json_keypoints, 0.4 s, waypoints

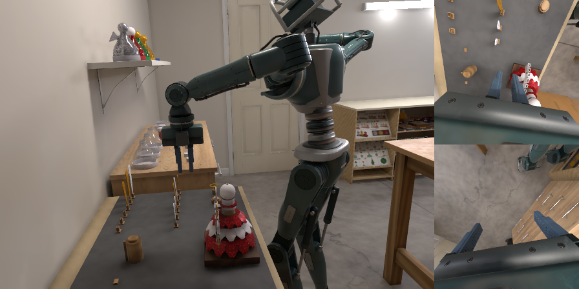R 248 -397 1186, 0 0 -100, 0 100 0, 110. L 112 639 1024, 1 -2 -100, -72 -69 0, 20. Base. Camera -484 1193 1306, 63 -73 -26, -77 -64 -5
{"right": {"points": [248.1, -397.1, 1306.0, 248.1, -462.2, 1186.1, 248.3, -332.2, 1186.0]}, "left": {"points": [110.3, 640.6, 1144.0, 97.1, 624.9, 1024.1, 126.2, 652.7, 1024.0]}, "base": [0.0, 0.0, 0.000]}

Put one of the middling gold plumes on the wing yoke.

{"right": {"points": [248.1, -397.1, 1306.1, 248.2, -462.2, 1186.2, 248.3, -332.2, 1186.1]}, "left": {"points": [250.2, 556.8, 1076.7, 224.1, 555.4, 957.9, 252.6, 583.6, 958.1]}, "base": [0.1, -0.1, 0.000]}
